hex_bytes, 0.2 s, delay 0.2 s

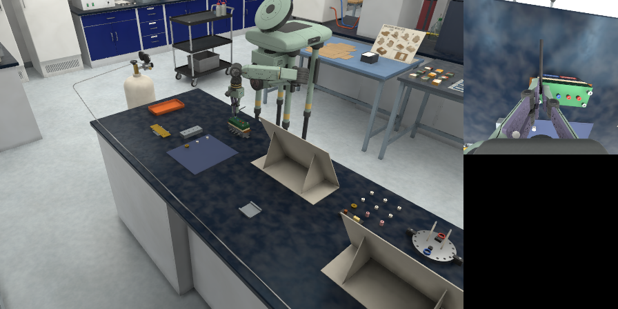R 25 907 1812, 1 100 0, 72 -1 -69, 4. Base. Camera 1027, 0 56 83, 100 0 0

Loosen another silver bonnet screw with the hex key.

7F37D77FF8047FB2A0FFF800800800
